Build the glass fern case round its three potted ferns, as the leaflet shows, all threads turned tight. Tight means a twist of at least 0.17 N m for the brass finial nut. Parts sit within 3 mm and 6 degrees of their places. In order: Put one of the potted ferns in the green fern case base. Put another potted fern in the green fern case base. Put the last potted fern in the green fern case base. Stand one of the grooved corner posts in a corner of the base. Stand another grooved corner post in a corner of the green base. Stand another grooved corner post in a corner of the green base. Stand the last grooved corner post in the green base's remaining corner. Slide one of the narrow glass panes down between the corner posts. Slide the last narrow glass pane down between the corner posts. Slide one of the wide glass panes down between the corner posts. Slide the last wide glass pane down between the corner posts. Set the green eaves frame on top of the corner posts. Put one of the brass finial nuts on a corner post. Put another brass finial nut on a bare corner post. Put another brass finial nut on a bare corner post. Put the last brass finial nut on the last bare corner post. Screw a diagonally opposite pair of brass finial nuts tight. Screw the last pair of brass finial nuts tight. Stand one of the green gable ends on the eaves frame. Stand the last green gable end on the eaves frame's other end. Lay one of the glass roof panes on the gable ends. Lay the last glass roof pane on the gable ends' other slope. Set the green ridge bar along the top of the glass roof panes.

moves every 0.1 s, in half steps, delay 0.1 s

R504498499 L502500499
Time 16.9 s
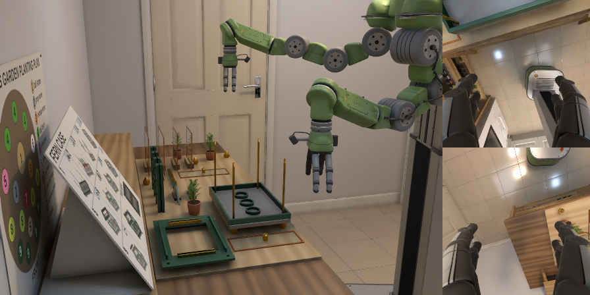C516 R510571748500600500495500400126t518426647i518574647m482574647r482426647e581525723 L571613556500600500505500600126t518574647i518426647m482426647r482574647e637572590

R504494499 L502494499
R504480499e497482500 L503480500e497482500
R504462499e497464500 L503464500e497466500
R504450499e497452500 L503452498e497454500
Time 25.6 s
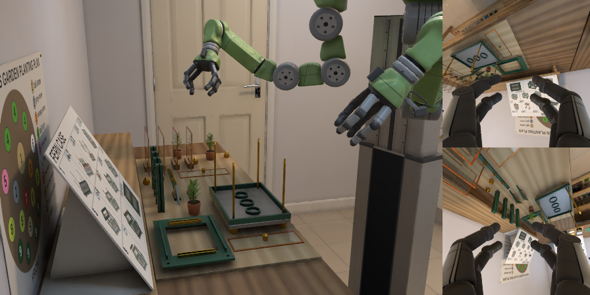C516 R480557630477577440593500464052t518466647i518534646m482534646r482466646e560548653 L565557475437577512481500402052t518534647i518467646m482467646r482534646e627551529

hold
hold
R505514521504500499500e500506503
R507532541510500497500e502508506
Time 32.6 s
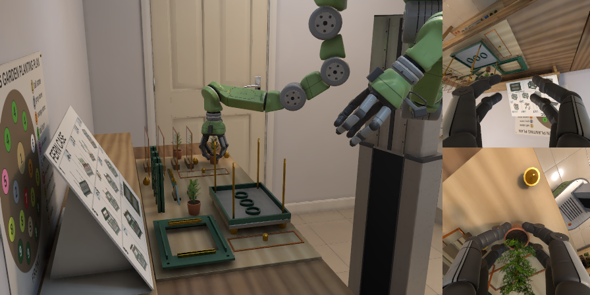C516 R492629672500600500596500471016t519485646i518518646m482518646r482484646e567567653 L565557475437577512481500402052t518534647i518467646m482467646r482534646e627550529

R507432478r500514495
R510422459t499510496
R516438432
R521464412
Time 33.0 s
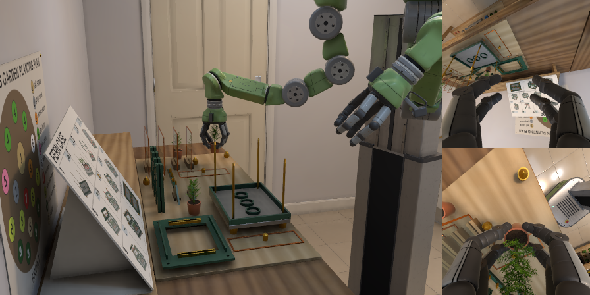C516 R494614663499600501596501471016t519485646i518517646m482518646r482484646e570562650 L565557476437577512481500402052t518534647i518467646m482467646r482534646e627550529

R524484399
R523494398
R525500397
R523500398
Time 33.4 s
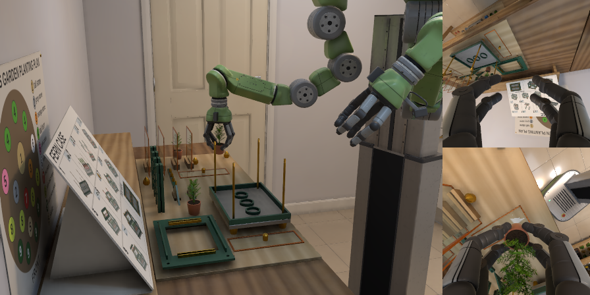C516 R498612641499600501596501471016t519485646i518517646m482518646r482484646e574563645 L565557475437577512481500402052t518534647i518467646m482467646r482534646e627550529

R525500397
R523500398
R523500398
R525500397
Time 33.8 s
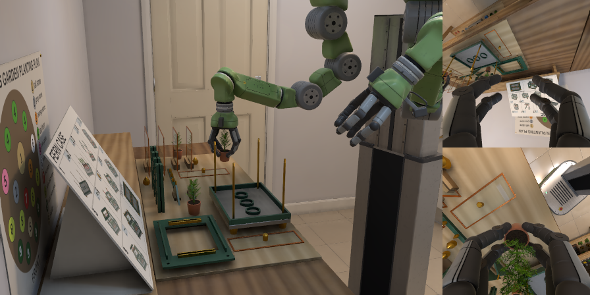C516 R503612621499600501596501471016t519485646i518517646m482518646r482484646e576564642 L565557475437577512481500402052t518534647i518467646m482467646r482534646e627550529

R522500396
R523502398
R523502398
R523502398
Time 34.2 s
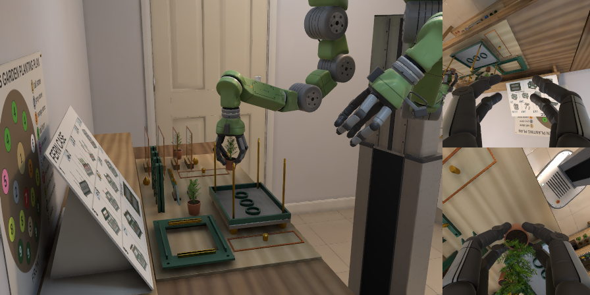C516 R508612598500600501596501471016t519485646i518517646m482518646r482484646e573565637 L565557475437577512481500402052t518534647i518467646m482467646r482534646e627550529

R523504398
R523506398
R523506398
R523506401
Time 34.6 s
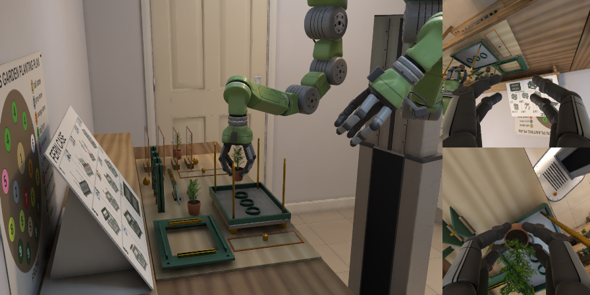C516 R513614573500600501596501471016t519485646i518517646m482518646r482484646e568565624 L565557475437577512481500402052t518534647i518467646m482467646r482534646e627550529

R521506409
R519504420
R515504435
R512504447
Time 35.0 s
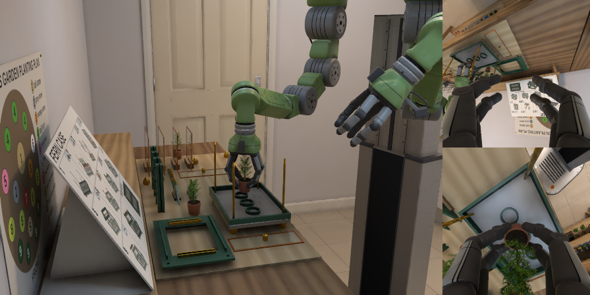C516 R517615555500600501596501471016t519485646i518517646m482518646r482484646e565563614 L566557475437577512481500402052t518534647i518467646m482467646r482534646e627550529

R507510468
R502516486497500500500
R500512497
hold
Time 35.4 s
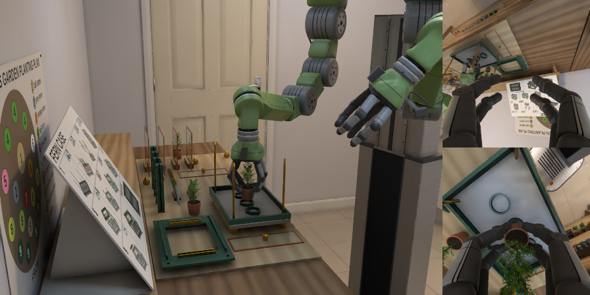C516 R518618550500600501596500471016t519485646i518517646m482518646r482484646e564563611 L566557475437577512481500402052t518534647i518467646m482467646r482534646e627550529

hold
hold
R502498503
hold
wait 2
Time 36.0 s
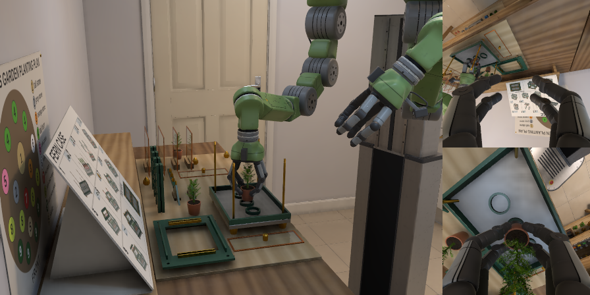C516 R518618550500600500596500471016t519485646i518517646m482518646r482484646e564564611 L566557475437576512481500402052t518534647i518467646m482467646r482534646e627550529

hold
hold
R498498504
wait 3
R502494503 L501494504
hold
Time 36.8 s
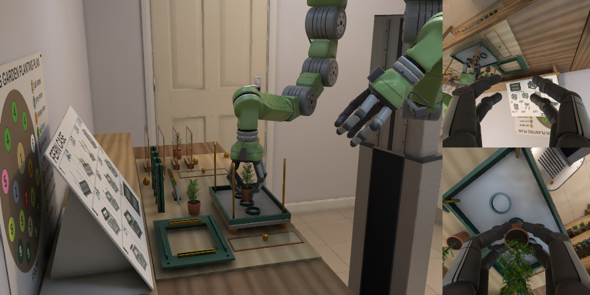C516 R518618550500600500596500471016t519485646i518517646m482518646r482484646e564563611 L565556475437576512481500402052t518534647i518467646m482467646r482534646e627550529

hold
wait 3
R500500503
R500502503
hold
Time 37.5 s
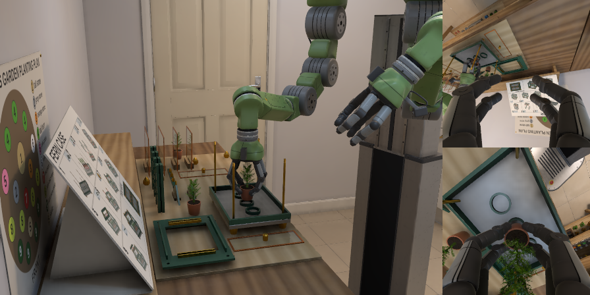C516 R517618550500600500596500471016t519485646i518517646m482518646r482484646e564563611 L565556475437576512481500402052t518534647i518467646m482467646r482534646e627550529

hold
R502498503
hold
R502500503
R501502504
R501504504
